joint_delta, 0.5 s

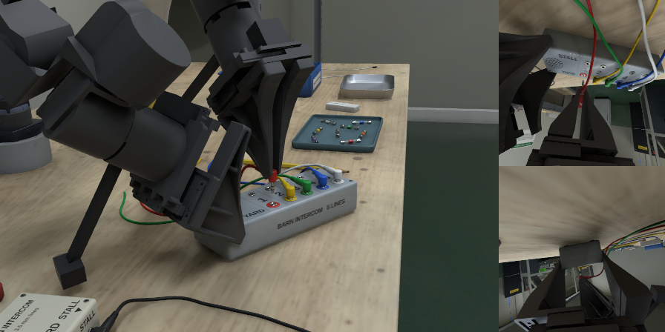R joints 6 2 139 -2 50 -35, 398 -173 29, 43 70 -57, -84 54 2, 65. L joints 50 46 56 42 101 14, 441 -126 77, 51 -33 -79, 54 84 0, 8. Camera 608 -634 272, -33 88 -34, 94 33 -4

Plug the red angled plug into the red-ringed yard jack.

R500500500500500500490 L500502505491500499492
